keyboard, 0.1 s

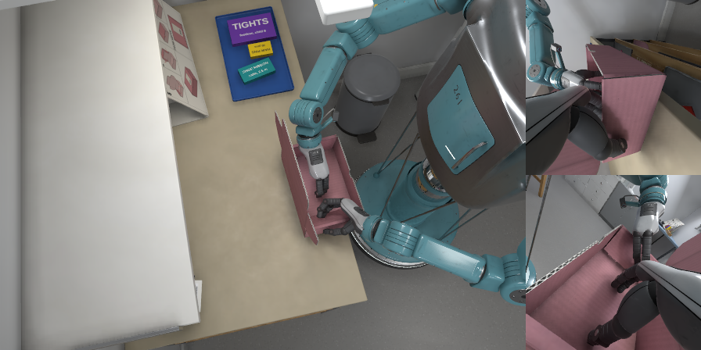R 128 1118 415, 0 100 -1, 24 -1 -97, 80, tips 16 -2 125, 21 94 126, 4 93 125. L 143 1086 272, -70 69 -15, 23 3 -97, 28, tips 12 -25 123, 20 -68 124, 4 -68 123. Base. Camera 1135, -2 94 35, 100 2 0

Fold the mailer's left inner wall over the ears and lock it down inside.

L> f2 s1 x26 thumb 0 -1 0 middle 0 1 0
